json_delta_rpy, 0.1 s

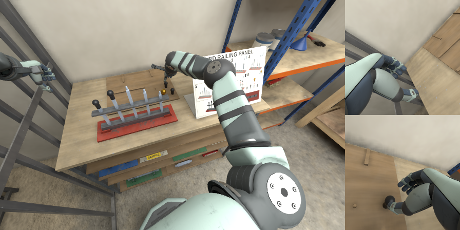R 726 -348 80, 29 19 -94, 67 -74 6, 37, tips 13 14 105, 18 64 106, 3 64 105, -10 65 102. L 672 147 272, 14 -8 -99, -97 20 -15, 46, tips 13 -10 104, 18 -68 105, 3 -68 105, -11 -69 102. Base. Head -30 52. Camera 121 -39 576, 53 -31 -79, -50 -86 0

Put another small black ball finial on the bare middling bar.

{"right": {"position": {"x": 0.5, "y": 0.7, "z": -9.4}}}
